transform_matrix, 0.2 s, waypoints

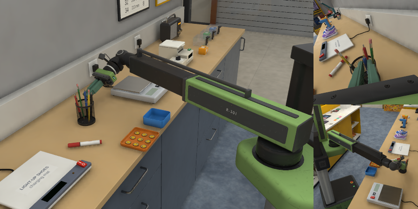R 543 -691 122, 79 42 -45, 43 -90 -9, 11. Camera 748 723 785, -32 -83 -46, -93 36 0
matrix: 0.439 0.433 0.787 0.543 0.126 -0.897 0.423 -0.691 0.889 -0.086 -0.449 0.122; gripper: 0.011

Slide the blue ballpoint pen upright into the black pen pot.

matrix: 0.440 0.433 0.787 0.543 0.127 -0.897 0.423 -0.691 0.889 -0.086 -0.450 0.123; gripper: 0.021
